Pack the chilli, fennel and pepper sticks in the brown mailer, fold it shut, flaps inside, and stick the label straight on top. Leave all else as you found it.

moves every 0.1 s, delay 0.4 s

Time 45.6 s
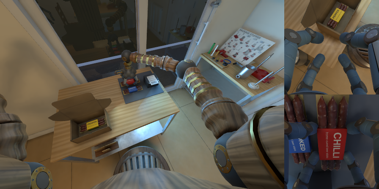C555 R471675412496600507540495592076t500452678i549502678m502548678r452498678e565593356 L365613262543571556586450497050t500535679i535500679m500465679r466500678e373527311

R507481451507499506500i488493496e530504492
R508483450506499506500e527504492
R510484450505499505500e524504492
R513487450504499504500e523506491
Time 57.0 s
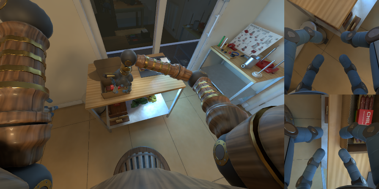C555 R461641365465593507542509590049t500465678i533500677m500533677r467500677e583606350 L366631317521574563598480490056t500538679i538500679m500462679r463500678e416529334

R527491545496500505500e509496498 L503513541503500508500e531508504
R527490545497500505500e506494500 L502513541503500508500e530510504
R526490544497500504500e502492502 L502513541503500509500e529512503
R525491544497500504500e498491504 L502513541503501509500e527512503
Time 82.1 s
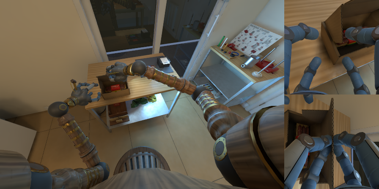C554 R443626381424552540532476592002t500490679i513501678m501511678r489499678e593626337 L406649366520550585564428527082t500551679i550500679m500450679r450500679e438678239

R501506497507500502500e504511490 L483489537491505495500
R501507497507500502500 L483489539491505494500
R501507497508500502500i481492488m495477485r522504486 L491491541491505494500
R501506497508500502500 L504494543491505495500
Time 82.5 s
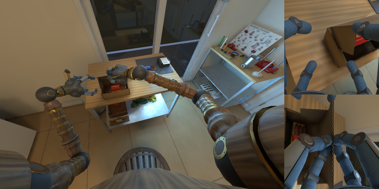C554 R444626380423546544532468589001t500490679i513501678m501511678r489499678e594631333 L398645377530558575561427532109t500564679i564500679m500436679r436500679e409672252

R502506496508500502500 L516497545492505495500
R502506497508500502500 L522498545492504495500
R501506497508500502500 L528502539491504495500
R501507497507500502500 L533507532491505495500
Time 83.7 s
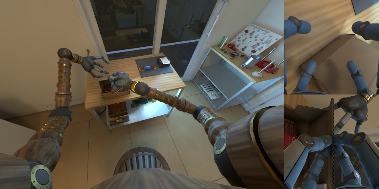C555 R445632377420523555536445576001t500490679i513501678m501511678r489499678e597648314 L418648421564571529552432552109t500564679i565500679m500435679r435500679e387633303

R500509499506501502500 L513512494500500499500
R500511498507500502500 L508508494
R500513499508500502500 L505505496
R499513500508500502500 Lm496498500
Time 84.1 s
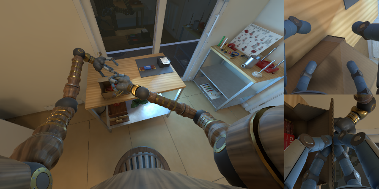C555 R445634376419516556537440571001t500490679i513501678m501511678r489499678e598653308 L435655425572568512550436558109t500564679i565500679m500435679r435500679e395626314

R499514501507500501500 Lm494497500
R499513502507500501500m493477485
R499513502507501502500 Lm493496501
R499511502506501502500 Lm493496501
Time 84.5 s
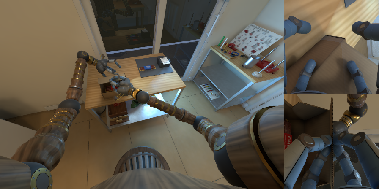C555 R445637376419507558540434564002t500490679i513500678m502511678r489500678e597659299 L439659424573568512550436558107t500564679i565500679m504437678r435500679e397629313

R498508501504500501500t500517489i482493489m491477485 Lm493496501
R499505501 Lm492496500
hold
Rm489477485 Lm492496500
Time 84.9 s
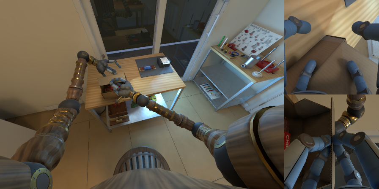C555 R445642376419498558542428556002t500490679i513499678m503511678r490500678e594664290 L439660424573568511551436557108t500564679i565500679m503437679r435500679e397629313

Rt500516490i484496490m494478486r519503487
R498503500t500507496i493497496m496490495r509501495 L502500498m492495500
R497504500500501500500t500499500i500499500m499500500r499500500 L503500499499499499500
R497507501t500499500i501500500m499501500 Lm492495500
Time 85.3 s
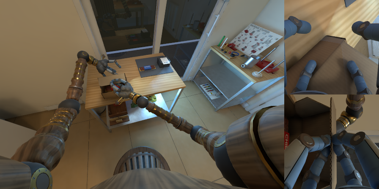C555 R445643377419494558543426552002t500489679i513499678m503511678r490500678e592666287 L439660424573568511551436557108t500564679i565500679m502436679r435500679e397629313

R497509501t500499500i501500500m499502500r499500500
R497509501498500499500t500498499i501500499m498502499r498500499 Lm494498500
R497509501t500496499i503500499m497503499r497500499
R497508502496500499500t500489499i510500500m495510500r490500500 Lm496499499
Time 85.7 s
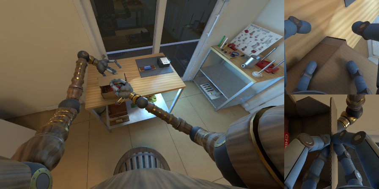C555 R444644377419493559544426552005t500487679i515499678m505512679r488500679e591667286 L440660424573568510551436557111t500564679i565500679m499434679r435500679e397628313

R496507501492500498500t500483499i518500500m494516500r485500501
R497505500488500496500t500478499i519501501m493522500r482500501e509485529 Lm497499500
R499502500486500496500t500483500i518501501m493526499r481500501e511480536 Lm497499500
R500500499484500495500t500492501i510501501m492522499 L501499499500499500500
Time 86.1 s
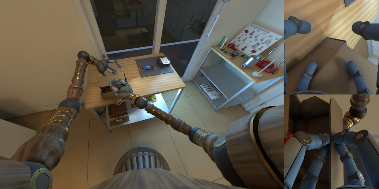C555 R443648378419495559543427553013t500484679i518499678m508517678r486500678e590668285 L440660424573567511551436557111t500564679i565500679m498433679r435500679e397628313

R499500497482500495500i503500500m491516499 L502499498500500500500m498499500
R499500495481500496500i499500500m490510501 L503499497501502500500
R500500495481501498500m489506502 L503499497502503500500m499500500
R500501496481503502500m489501503 L504499496503504500500m500500501
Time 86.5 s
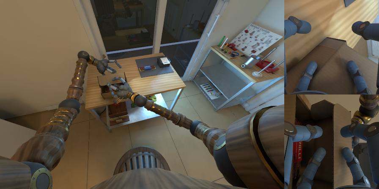C555 R442650378420509559540435565060t500460678i539500678m507540676r465500679e593663294 L440660424573567511551436557110t500564679i565500679m498434679r435500679e397629313

R499502495482504505500m489499503 L505498495503505500500r498498501
R499505495483505507500m491497503 L505498495504506500500m501501500
R499506496484505509500m494496502e489512485 L506498495505508500500m501501500r497497501
R499506496485505510500m496496502e489513483 L507499494505509500500m502501499r496497500
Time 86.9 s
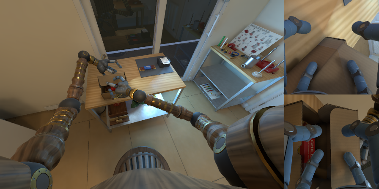C555 R441650376421528554538454580070t500460679i540500679m501550676r460500679e594655306 L441660423573567509553435554111t500564679i565500679m497434679r437502678e398628314

R499506496485506510500m497497501e487514480 L507500494504508500500m502501500r494496500
R499506495487506510500e487515478 L506501493505508500500r492496501
R499507495490505510500m499500501e488515476 L506501493506507500500r490496501
R500508496492504509500e490514475 L505501494506506500500
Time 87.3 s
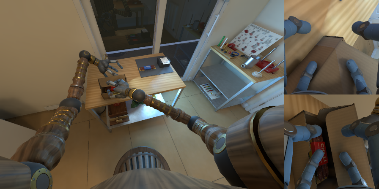C555 R441652374421532553548479585064t500460679i540500679m494543679r460500679e589660301 L443659422574567505558432544110t500564679i565500679m498435679r440502679e398628314

R500509497493504509500m500502501e491511476 L505502495505505501500r489495501
R501509497494503508500m501503501e494508478 L504503495505504501500r488495501
R501508496496502507500m502504501e496507481 L504503495504504500500r488495501
R501507496497502505500m503504501e497505487 L504503495504504500500r487494501
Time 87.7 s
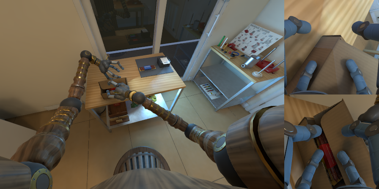C555 R440654372421530554557502582059t500460679i540500679m493539679r460500679e584667291 L446659420575566502562429533109t500564679i565500679m500435679r440502678e399628315

R501507496497502504500m504505501 L504503496504504501500r487494501
R501505497m504505501 L503503496503502501500r486493501
Rm505505502 L502502497502501501500
R501500500500499500500m506506502 Lr486492501
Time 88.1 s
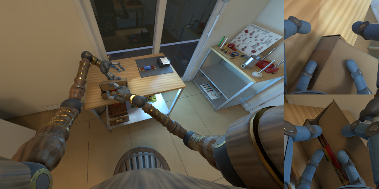C555 R441658371420525555560515579058t500460679i540500679m494538679r460500679e581671280 L447660419575566502564427524109t500564679i565500679m500435679r438502678e399629314

Rm507506502
Rm507506502 Lr486491501
Rm507506501 Lr485491501
Rm506506501
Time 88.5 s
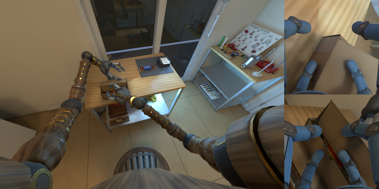C555 R441660370421524556560519578058t500460679i540500679m496538679r460500679e580673276 L448660418575566502565427521109t500564679i565500679m500435679r437502678e399630314

Rm505506501 Lr485490501
hold
Rm504506502
R502498498 L502505496r485489501
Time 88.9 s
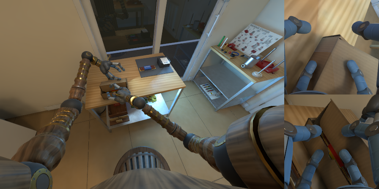C555 R441660370420524555560520578059t500460679i540500679m500539678r460500679e581672276 L447660418575566502565427521109t500564679i565500679m500435679r436502678e399629314

R504498496m504507502 L502507495
R504498495 L502508495r484489501
R504498496m503506501 L502509495r484488501
R504498495m503505501 L502510495
R504497496 L502510495r484487501
R503497496 L502511496
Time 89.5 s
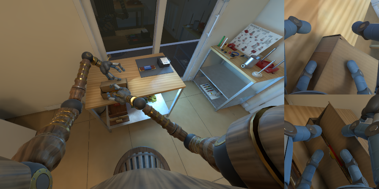C555 R442660369420524555560520578061t500460679i540500679m501540679r460500679e581673276 L448661418575566502564426521109t500564679i565500679m500435679r436502678e399630313

R504498496m504505502 L502511497r484486501
R504498496m505505502 L503512497r484485501
R504498496 L503512497r485484501
R503498496 L502511497r486484501
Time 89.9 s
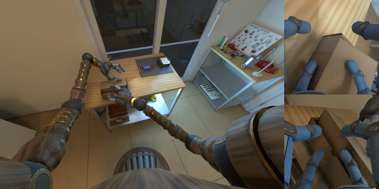C554 R443660367420524555560520578061t500460679i540500679m499540679r460500679e583673275 L447663418575566501564426521109t500564679i565500679m500435679r436503678e399631313

R502498494m498498499 L501507498r495491500
Rm497496499 Lr499491500
R502499498m497496499 Lr501491500
R501500499 Lr503491500
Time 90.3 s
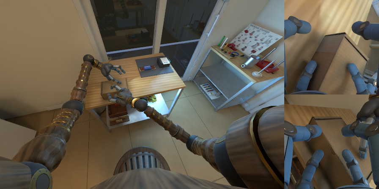C555 R444659365420524555560519578064t500460679i540500679m504544680r460500679e585672274 L448667417575566501564427521109t500564679i565500679m500435679r424496680e400631313

Lr505492500
Lr507492500
Lr509492500
Lr510493500
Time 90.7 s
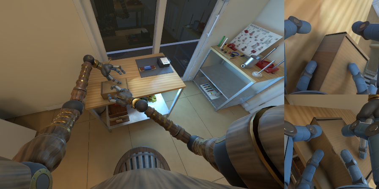C554 R445659364420524555560519578061t500460679i540500679m501541679r460500679e586672274 L448667417575566501564427522109t500564679i565500679m500435679r425498680e400631313

R501500500 Lr512493499
Lr514493499
Lr515493499
R501500499 Lr516494499
Lr518494498
R502495499t500505500i496500500m500494500r506500500 L501500501t500495500i495500500m500505500r508499499
R505487499t500511500i490500500m500489500r511500500 L500491502t500489500i490500500m500511500r510500500
R511479501500501500500t500512500i489500500m500488500r512500500 L498479503t500488500i488500500m500512500r512500500
R518473504499502501500t500502499i497500499m500496498r504500498 L496467503t500488500i488500500m500513500r512501500
R526476510498503502500t500507497i489500496m500488495r512500495 L495464499503502501500t500488500i488500500m500513500r512501500e491487505
